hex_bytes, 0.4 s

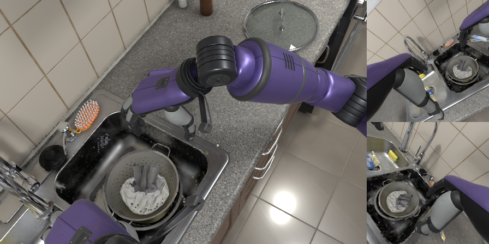R -146 858 505, -2 100 1, -97 -2 23, 125, tips 27 6 217, 37 157 220, 7 157 219, -22 159 213, -48 161 189. L -219 735 157, 0 100 0, 84 0 -54, 168, tips 26 19 216, 37 -182 218, 7 -183 219, -22 -184 213, -49 -181 180. Camera 1902, -9 85 52, 100 10 0

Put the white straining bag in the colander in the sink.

78D76371F800800800414800800800800800800800800800800800800800800800800801800800800800000800800800800800800800800800800800800800800800
